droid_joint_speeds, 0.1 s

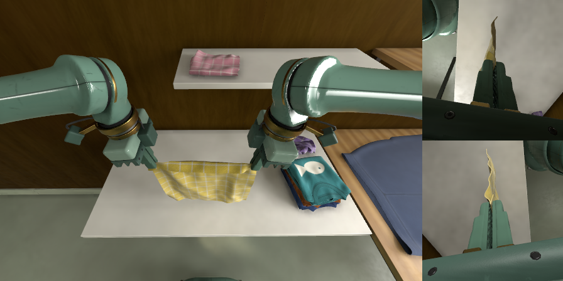R joints 99 40 -87 127 124 -102 29, 368 -106 1049, 4 14 -99, -100 0 -4, 3. L joints 95 47 -82 129 125 -106 25, 373 144 1049, 4 -14 -99, 100 0 4, 2. Torso joints 348. Base. Head 0 48. Camera 142 0 1383, 67 0 -74, 0 -100 0

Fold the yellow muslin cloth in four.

[-0.12, 0.07, -0.10, 0.35, -0.27, 0.12, 0.22, 1.00, -0.12, 0.07, -0.09, 0.28, -0.17, 0.12, 0.24, 1.00, 0.000, 0.000, 0.000, 0.00, 0.00, 0.00]
